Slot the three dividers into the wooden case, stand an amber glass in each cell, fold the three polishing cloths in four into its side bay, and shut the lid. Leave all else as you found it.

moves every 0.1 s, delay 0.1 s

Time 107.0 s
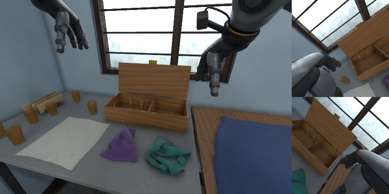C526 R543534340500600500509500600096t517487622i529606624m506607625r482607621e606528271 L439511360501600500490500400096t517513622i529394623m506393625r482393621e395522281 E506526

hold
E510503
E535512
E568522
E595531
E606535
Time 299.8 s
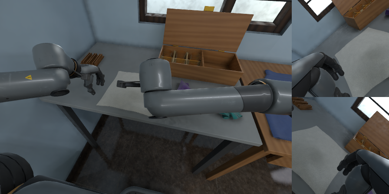C549 R501602335500600500518500598049t516515624i527580625m506580625r487540567e586557293 L445601349500600500475500403041t516482624i526424625m506424625r487460566e378532261 E512549

R494525500t500503500i500496500m500496500 L499526499
R497524500t500505499r500500499 L500525499
R499522500t500500499r500501500 L500522499
R500520499t500501500r500500501e500507499 L500519499
R500516499r500500501e499503500 L500515499
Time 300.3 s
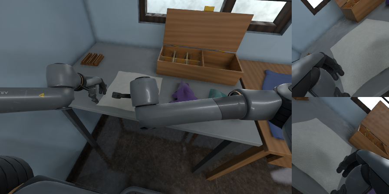C549 R499615335500600500523500597041t517518623i526575625m506576625r487541566e583563294 L444615348499600500477500403041t517482624i526424625m506424625r487460566e379532267 E512549

R500511500 L500512500
R500505500
L500501500
hold
hold
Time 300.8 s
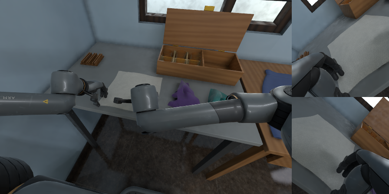C549 R499619335500600500523500597041t517518624i526575625m506576625r487540567e583563293 L444619349500600500477500403041t517482624i526424625m506424625r487460566e379532268 E512549

R500502500 L500502500
R500504500 L500504500
R500505500 L500505500
R500506500 L500506500
R500507500 L500507499
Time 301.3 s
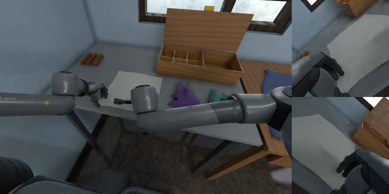C549 R499621335500600500523500597041t517518624i526575625m506576625r487540567e583564293 L444621349500600500477500403041t517482624i526424625m506424625r487460566e379532270 E512549

R500507500 L500507500
R500505500 L500505500
R500503500 L500503500
R500502500 L500502500e498505500
R500502500 L500502500e499504500
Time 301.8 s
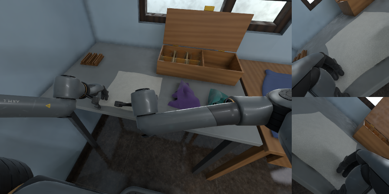C549 R499624335500600500523500597041t517518624i526575625m506576625r487540567e583566293 L444624349500600500477500403041t517482624i526424625m506425625r487460566e379533271 E512549

R500502500
L500502500
hold
L500502499
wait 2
R500501500
R500502500t500502500i500498500m500497500 Lt500498500i500503500m500502500
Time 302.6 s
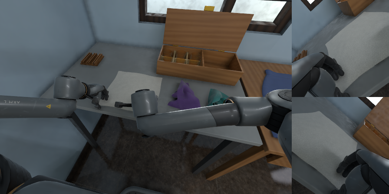C549 R499624335500600500523500597041t517518624i526575625m506576625r487540567e582566293 L444624349500600501477501403041t517482624i526424625m506425624r487460566e379533271 E512549

Rt500504499i500497499m500498499r500500499 Lt500497500i500501500m500501500
Rt500502500i500498500m500498500 Lt501491498i500504499m500504499r500500498
Rt500504500i500497500m500499500 Lt500498500i500501500m500501500r500500501
Rt501508499i500496500m500497500r500500498 Lt501494499i500504500m500503500r500500499
Rt500503500i500497500m500496500r500500501 Lt500502501i500500501m500501501r500500501
